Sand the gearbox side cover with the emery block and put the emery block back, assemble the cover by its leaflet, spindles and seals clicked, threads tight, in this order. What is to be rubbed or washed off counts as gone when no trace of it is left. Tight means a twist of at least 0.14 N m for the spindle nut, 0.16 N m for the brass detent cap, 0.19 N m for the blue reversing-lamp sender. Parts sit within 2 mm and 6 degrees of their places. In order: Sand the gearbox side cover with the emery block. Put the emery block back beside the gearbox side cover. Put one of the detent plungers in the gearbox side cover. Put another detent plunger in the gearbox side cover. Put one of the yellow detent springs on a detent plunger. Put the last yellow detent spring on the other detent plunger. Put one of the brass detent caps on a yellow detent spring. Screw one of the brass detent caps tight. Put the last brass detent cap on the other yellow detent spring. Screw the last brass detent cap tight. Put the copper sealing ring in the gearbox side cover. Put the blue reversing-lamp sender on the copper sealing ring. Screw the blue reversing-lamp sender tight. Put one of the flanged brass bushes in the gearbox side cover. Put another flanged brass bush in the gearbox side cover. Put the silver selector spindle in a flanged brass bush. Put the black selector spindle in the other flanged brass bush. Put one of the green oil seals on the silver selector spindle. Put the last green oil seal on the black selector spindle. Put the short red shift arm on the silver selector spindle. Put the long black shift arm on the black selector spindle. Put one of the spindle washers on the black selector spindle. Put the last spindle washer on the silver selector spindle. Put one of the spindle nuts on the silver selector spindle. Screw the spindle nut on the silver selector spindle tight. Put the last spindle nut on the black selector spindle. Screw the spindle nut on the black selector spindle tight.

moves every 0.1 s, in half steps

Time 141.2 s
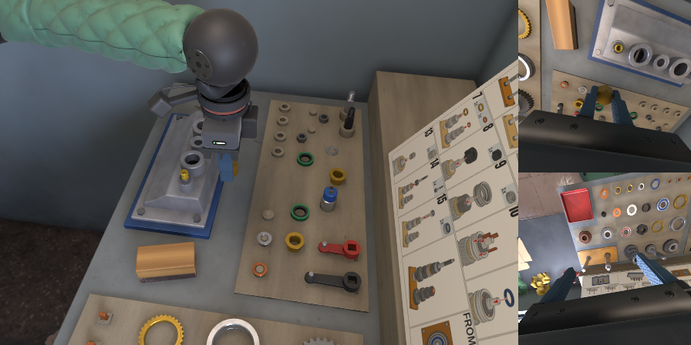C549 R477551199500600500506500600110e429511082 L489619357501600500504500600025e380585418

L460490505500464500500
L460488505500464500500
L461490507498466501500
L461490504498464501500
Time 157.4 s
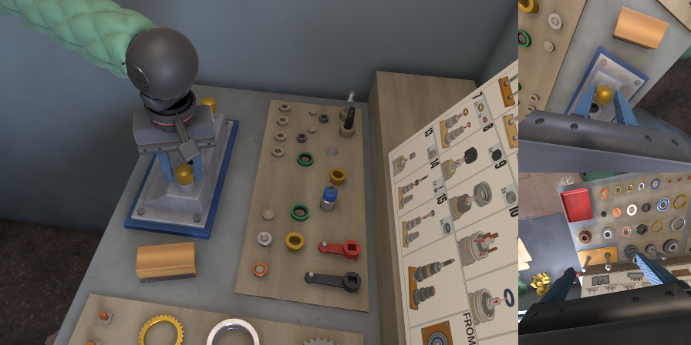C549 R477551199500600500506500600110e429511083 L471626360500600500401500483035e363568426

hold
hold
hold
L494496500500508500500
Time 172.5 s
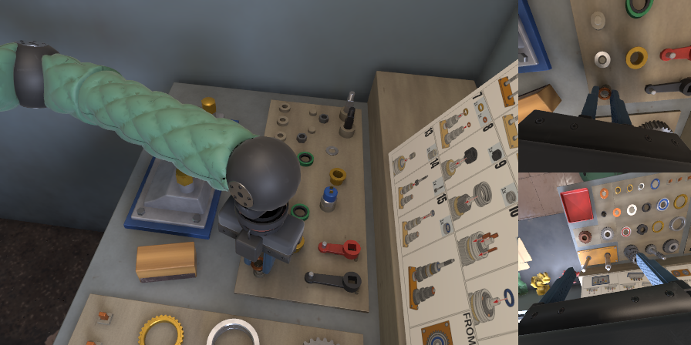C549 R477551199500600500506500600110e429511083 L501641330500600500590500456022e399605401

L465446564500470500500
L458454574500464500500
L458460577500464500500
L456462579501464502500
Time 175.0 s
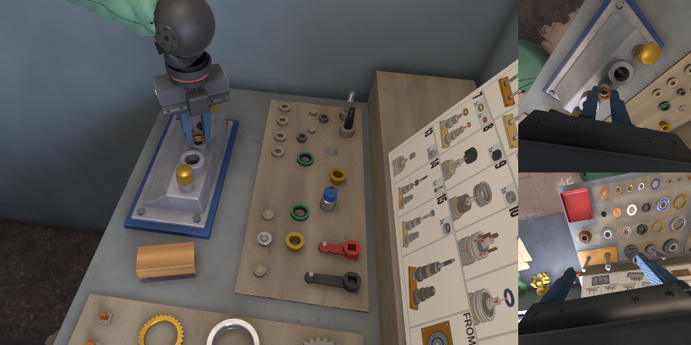C549 R477551199500600500506500600110e429511082 L474626382500600500593500537022e358546428

L496508498
hold
L497498500
hold
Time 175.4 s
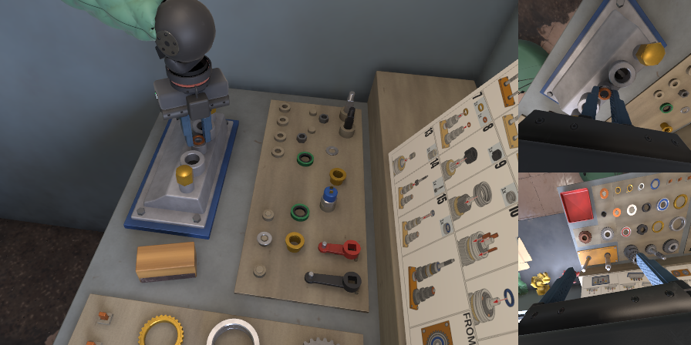C549 R477551199500600500506500600110e429511082 L474628382500600500593500537022e359547428

hold
L496498498500500500513
hold
hold
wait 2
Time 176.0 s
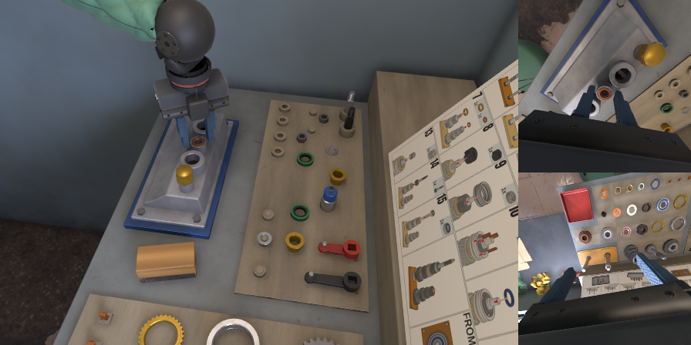C549 R477551199500600500506500600110e429511082 L474628382500600500593500537035e359547428

hold
hold
hold
L505474496500496500500
L519456492500490500500
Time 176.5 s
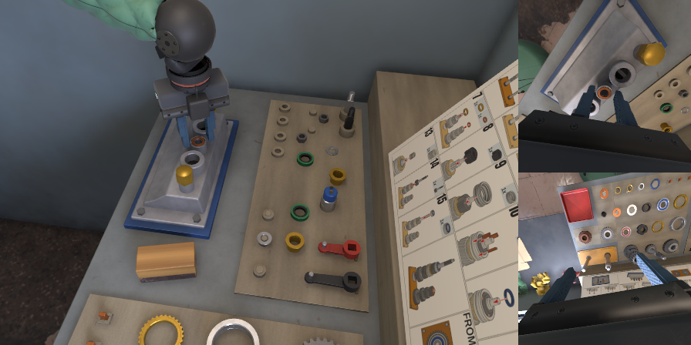C549 R477551199500600500506500600110e429511082 L474628382500600500593500537035e359548428

L540464485500480500500
L554484478500470500500
L566498473500466500500
L571502472502464499500
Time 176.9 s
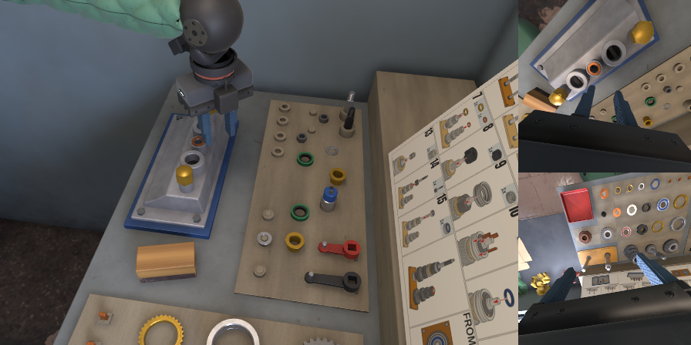C549 R477551199500600500506500600110e429511083 L486622378500600499583501556035e368571424

L569502471502464499500
L571500469502462499500
L572502468502462499500
L571502469502464499500
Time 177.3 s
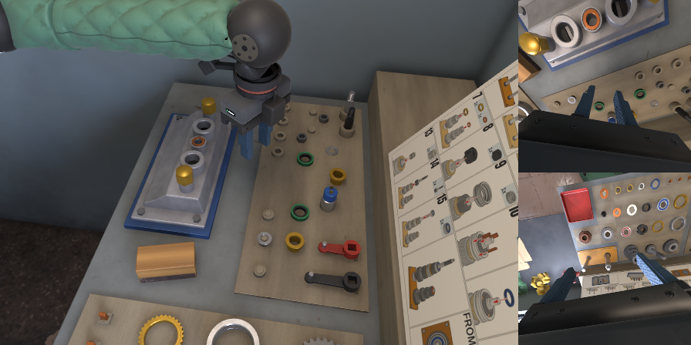C549 R477551199500600500506500600110e429511082 L500623373500600499567501574035e384590414

L571504472500464500500
L573504472500462500500e582524452
L571504472502462499500e578512456
L569500473502462499500e578520447
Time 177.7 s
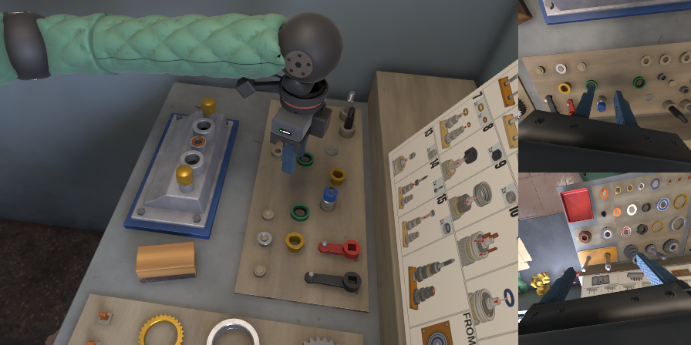C549 R477551199500600500506500600110e429511083 L518625366500600499541501591035e400595405

L568504472502464499500
L565506474502468499500
L549512480502474499500
L528514490502484499500
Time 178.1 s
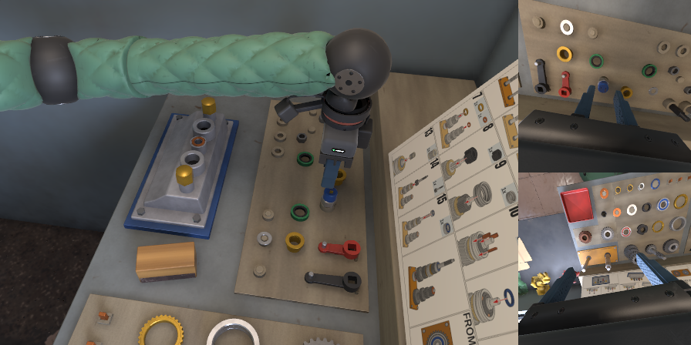C549 R477551199500600500506500600110e429511083 L531627362500600500520500598035e413600395

L512508495
L500502497499498498500
L496498498
hold
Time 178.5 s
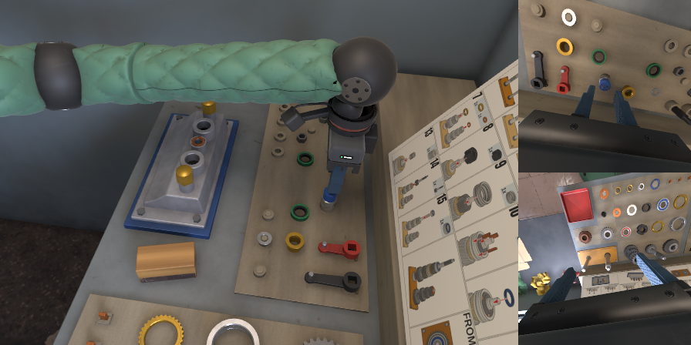C549 R477551199500600500506500600110e429511082 L534629361500600500514501599035e414601394

hold
hold
hold
hold
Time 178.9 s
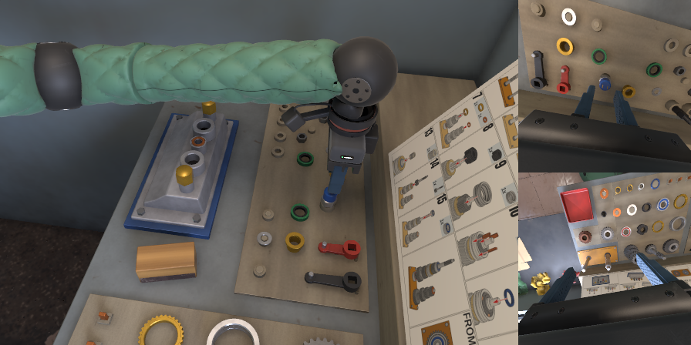C549 R477551199500600500506500600110e429511082 L534629361500600499515501599035e414601394

L497514500
L497530500
L499536498
L499532498
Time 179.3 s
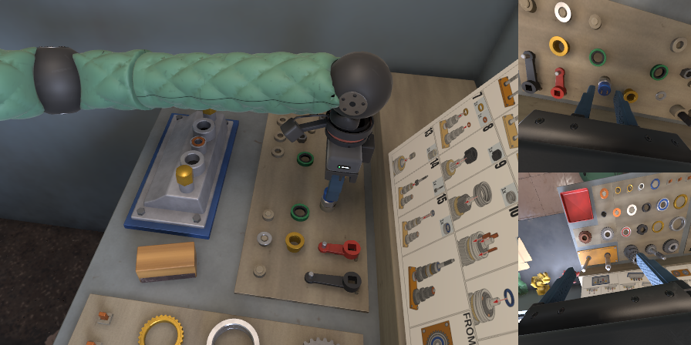C549 R477551199500600500506500600110e429511083 L534636361500600499515501599035e413603393

L497532497
L496530498
L497524500
L497518500
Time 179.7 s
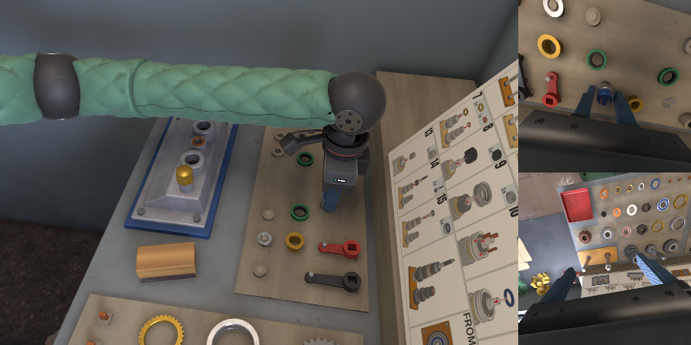C549 R477551199500600500506500600110e429511082 L534642361500600499515501599035e412605393

L497510500
hold
hold
L497494497
hold
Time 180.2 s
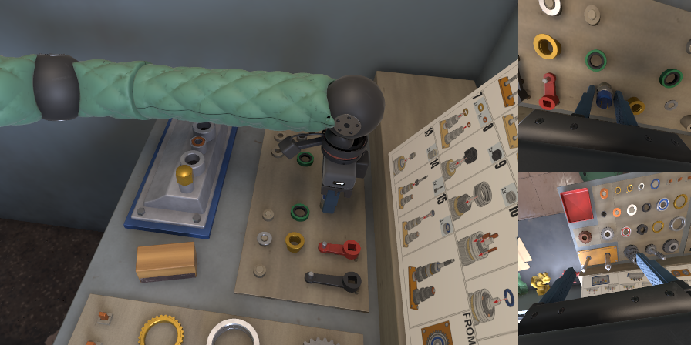C549 R477551199500600500506500600110e429511082 L534644361500600499515501599035e412606392

hold
L499496498
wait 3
L499494498500500500465
hold
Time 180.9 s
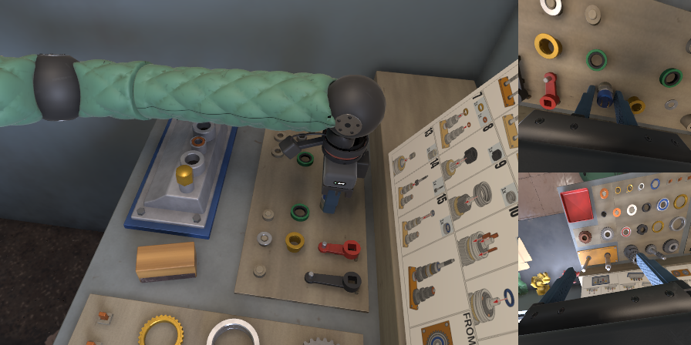C549 R477551199500600500506500600110e429511083 L534643361500600499515501599034e412606392

hold
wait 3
L496494498
L496490498
L499476498
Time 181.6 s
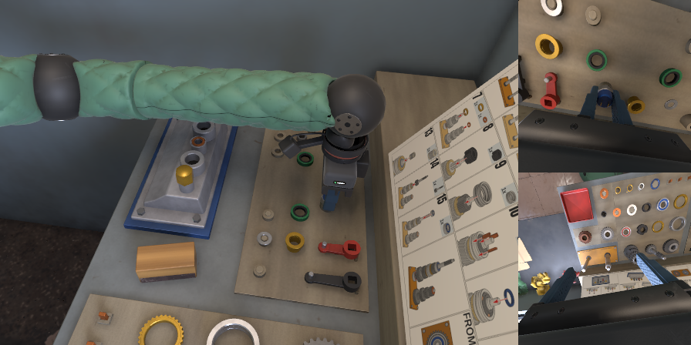C549 R477551199500600500506500600110e429511083 L534643361500600499515501599024e412606392

L499460498
L484456503502492499500
L464464510502480499500
L449472517500470500500
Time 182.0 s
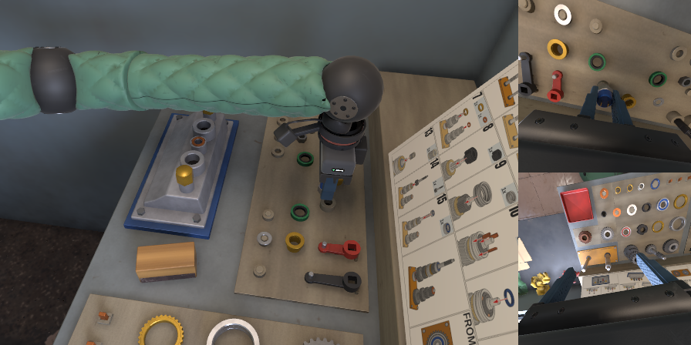C549 R477551199500600500506500600110e429511083 L530636362501600500507500600024e410604395

L441476520498466501500
L437476521498464501500
L436476520500466500500e459484532
L436474520500464500500e456458544
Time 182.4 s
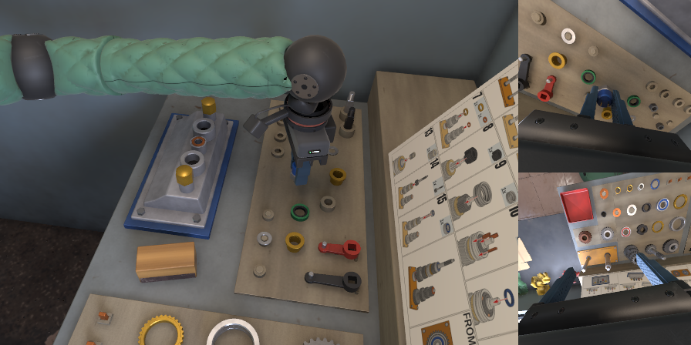C549 R477551199500600500506500600110e429511082 L518632367501600500481500598024e398601403

L439472520500464500500e458454543
L439474520498464501500
L436476520498464501500
L437476521500464500500
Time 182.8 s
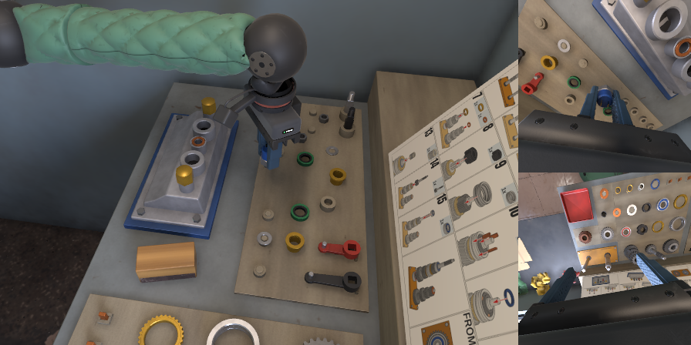C549 R477551199500600500506500600110e429511082 L506627371501600500458500591024e386592413

L437474521500464500500
L437474521498466501500
L436474520498466501500
L436474520500464500500
